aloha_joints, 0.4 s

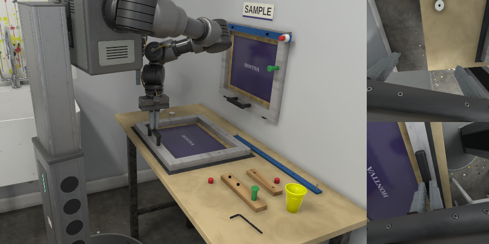R joints 78 -7 -122 127 -72 -27 145, 249 -54 92, 0 0 -100, -98 20 0, 8. L joints 78 55 -92 124 -84 -12 129, 400 341 172, 0 0 -100, -50 -87 0, 110. Torso joints 877. Base. Camera -388 -1095 602, 56 74 -37, 81 -59 3
[1.362, 0.956, -1.611, 2.162, -1.466, -0.218, 2.245, 1.00, 1.363, -0.125, -2.126, 2.222, -1.262, -0.480, 2.530, 0.07, 0.877, 0.000, 0.000, 0.000]

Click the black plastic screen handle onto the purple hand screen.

[1.362, 0.956, -1.610, 2.162, -1.466, -0.218, 2.245, 1.00, 1.357, -0.123, -2.130, 2.216, -1.260, -0.485, 2.524, 0.00, 0.876, 0.000, 0.000, 0.000]
